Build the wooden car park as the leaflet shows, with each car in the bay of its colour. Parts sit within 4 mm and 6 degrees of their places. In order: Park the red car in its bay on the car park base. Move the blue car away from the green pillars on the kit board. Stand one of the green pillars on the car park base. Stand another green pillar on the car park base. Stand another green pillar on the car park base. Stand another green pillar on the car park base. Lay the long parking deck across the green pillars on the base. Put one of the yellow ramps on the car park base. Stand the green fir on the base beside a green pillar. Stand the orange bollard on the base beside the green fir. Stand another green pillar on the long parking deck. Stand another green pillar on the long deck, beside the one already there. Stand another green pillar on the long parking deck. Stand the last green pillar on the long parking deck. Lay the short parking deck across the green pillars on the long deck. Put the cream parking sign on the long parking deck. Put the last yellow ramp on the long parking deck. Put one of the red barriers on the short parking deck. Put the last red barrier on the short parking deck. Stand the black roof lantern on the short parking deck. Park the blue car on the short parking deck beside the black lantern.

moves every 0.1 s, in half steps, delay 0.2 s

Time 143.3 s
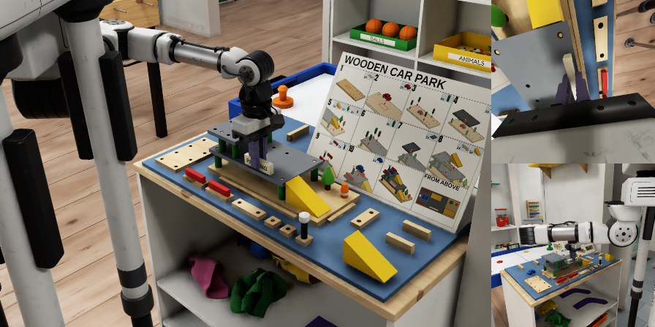C529 R503666549500600499427499431011e422601589

hold
hold
hold
R500494500
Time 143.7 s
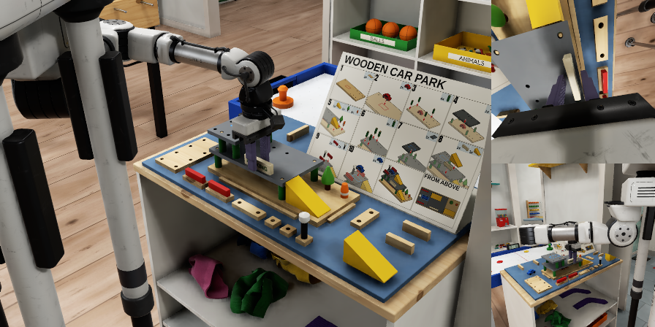C529 R503666549500600500427499431030e422601589

R500478500
R503462496500500500532
R512460482
R522468465e541480493
R541484441e571488485
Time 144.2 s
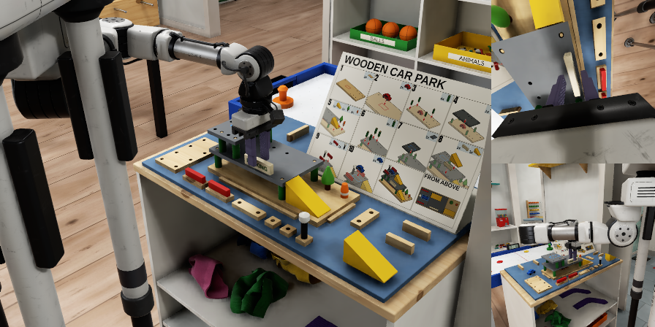C529 R503662549500600499427499431030e423599589

R555498419e594498477
R561508406e601508470
R563506406e600504464
R563504406
